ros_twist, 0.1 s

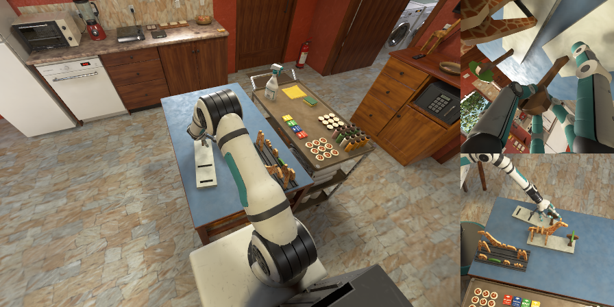R 819 -13 142, 67 -22 -71, 28 96 -3, 9, tips 0 -12 147, 89 -29 145, 7 10 146, -7 10 146, -89 -29 145. Base. Camera 13 156 929, 57 -26 -78, -41 -91 0

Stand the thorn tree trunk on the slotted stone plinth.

twist: {linear: {x: 0.000, y: 0.000, z: 0.000}, angular: {x: 0.00, y: 0.00, z: 0.00}}
gripper: {position: 0.009}
thumb: {thumb_x: 0.000, thumb_y: 0.000, thumb_z: 0.000}
index: {index_x: 0.000, index_y: 0.000, index_z: 0.000}
middle: {middle_x: 0.000, middle_y: 0.000, middle_z: 0.000}
ring: {ring_x: 0.000, ring_y: 0.000, ring_z: 0.000}
little: {little_x: 0.000, little_y: 0.000, little_z: 0.000}
cmd_vel: {linear: {x: 0.000, y: 0.000}, angular: {z: 0.00}}
